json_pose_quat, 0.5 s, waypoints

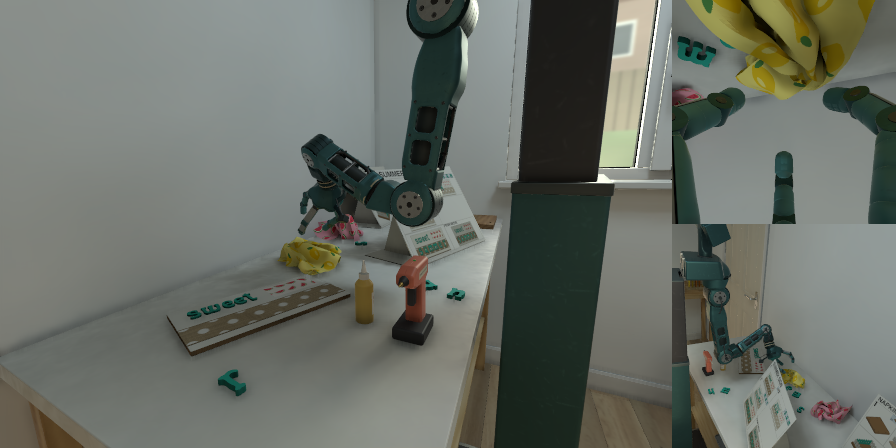R 472 -60 122, 66 -15 -73, 56 75 35, 75, tips 0 -46 152, 40 23 152, -40 23 152. Base. Camera -142 619 287, 60 -78 -19, -80 -61 -3
{"arm": {"position": [0.472, -0.060, 0.122], "rotation": [0.359, 0.351, 0.863, 0.059], "gripper": 0.075, "thumb": [0.000, -0.046, 0.152], "index": [0.040, 0.023, 0.152], "middle": [-0.040, 0.023, 0.152]}, "base": [0.000, 0.000, 0.000]}

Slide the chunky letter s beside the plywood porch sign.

{"arm": {"position": [0.501, -0.164, 0.112], "rotation": [0.192, 0.197, 0.948, -0.158], "thumb": [0.000, -0.045, 0.151]}}
